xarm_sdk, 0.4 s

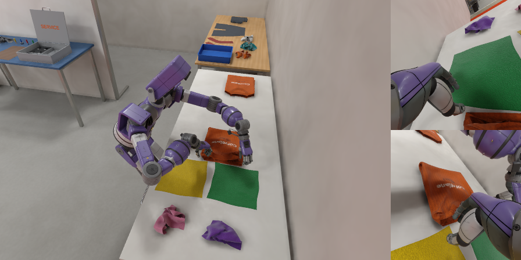R 415 -22 884, 0 1 -100, 57 82 1, 36, tips 15 21 124, 21 73 125, 4 73 125, -13 73 122. L 662 38 884, 0 1 -100, -63 77 1, 36, tips 15 -22 124, 21 -72 126, 4 -72 125, -13 -73 122. Base. Camera 763 -959 1956, -30 69 -66, 91 41 2
right.set_servo_cartesian([414.7, -21.6, 883.8, 179.4, -0.5, 145.2])
right.set_gripper_position(323)
right.move_thumb(15.1, 21.1, 124.4)
right.move_index(21.0, 72.5, 125.3)
right.move_middle(4.3, 72.6, 125.1)
right.move_ring(-12.7, 72.8, 121.6)
left.set_servo_cartesian([662.3, 37.6, 884.5, 179.6, 0.6, -140.6])
left.set_gripper_position(314)
left.move_thumb(15.1, -21.6, 124.4)
left.move_index(21.0, -72.0, 125.6)
left.move_middle(4.2, -72.2, 125.1)
left.move_ring(-12.5, -72.8, 121.5)
base.move(0.0, 0.0, 0.0)

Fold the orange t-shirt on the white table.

right.set_servo_cartesian([415.7, -21.6, 887.8, 179.8, -0.2, 145.2])
right.set_gripper_position(330)
right.move_thumb(15.0, 19.6, 124.4)
right.move_index(21.1, 74.0, 125.3)
right.move_middle(4.3, 74.1, 125.0)
right.move_ring(-12.7, 74.4, 121.6)
left.set_servo_cartesian([662.3, 37.0, 888.0, 180.3, 0.0, -140.5])
left.set_gripper_position(318)
left.move_thumb(15.1, -20.4, 124.4)
left.move_index(20.9, -72.4, 125.4)
left.move_middle(4.2, -73.2, 125.0)
left.move_ring(-12.5, -73.8, 121.5)
base.move(0.0, 0.1, 0.0)
